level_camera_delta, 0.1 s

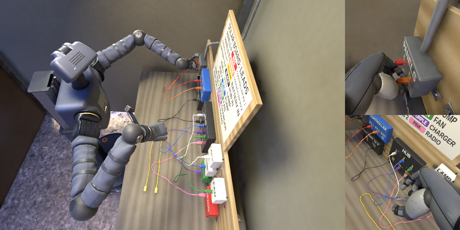R -42 754 405, -11 97 23, 91 0 41, 24, tips 15 20 125, 15 74 125, 7 43 74, -10 40 66, -21 39 60. L 223 911 1025, 66 75 5, 9 -1 -100, 1, tips 11 -37 123, 15 -62 126, 7 -45 63, -10 -43 56, -22 -42 51. Base. Camera 1116, 4 83 56, 100 -5 0

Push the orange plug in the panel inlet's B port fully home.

R500500499500500500499t500500500i500500500m500500500r500500500l500501500 L499500499500500500503t501503500i500498500m500500500r500500500l501501501 B500500500
